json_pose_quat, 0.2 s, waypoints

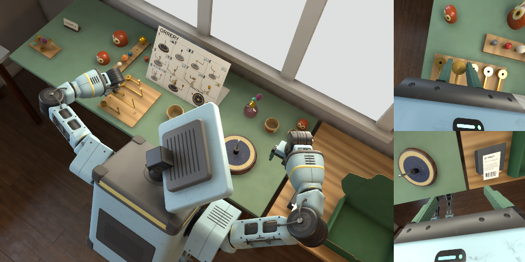R 448 -339 301, -1 0 -100, 0 -100 0, 110. L 423 599 77, 1 45 -89, 100 -2 0, 31. Base. Camera -227 -344 1635, 40 25 -88, 55 -83 2
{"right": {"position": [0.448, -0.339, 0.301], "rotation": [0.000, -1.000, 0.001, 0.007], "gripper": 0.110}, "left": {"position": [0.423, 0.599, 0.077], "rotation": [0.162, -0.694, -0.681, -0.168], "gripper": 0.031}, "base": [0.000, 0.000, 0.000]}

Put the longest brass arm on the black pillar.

{"right": {"position": [0.447, -0.339, 0.302]}, "left": {"position": [0.424, 0.592, 0.116], "rotation": [0.160, -0.701, -0.675, -0.165], "gripper": 0.000}}
